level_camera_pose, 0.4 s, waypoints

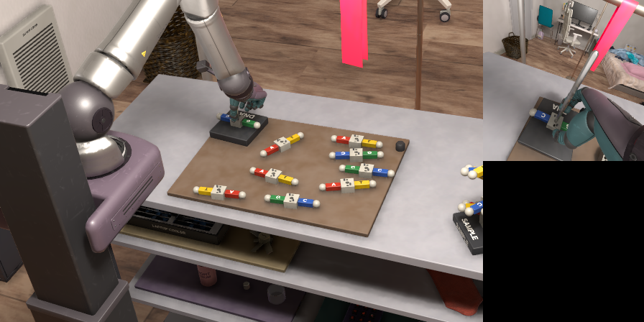R -133 1099 1664, -27 94 19, 51 -3 86, 41, tips 15 19 124, 23 75 126, 6 75 125, -10 41 63, -22 39 58. Base. Camera 1176, -7 60 79, 99 12 0
R467775666473594519551497586041t500500500i500500500m500500500r500500500l500500500 B500500500

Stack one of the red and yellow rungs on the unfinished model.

R467769644472595516545498589041i500501500r500500501
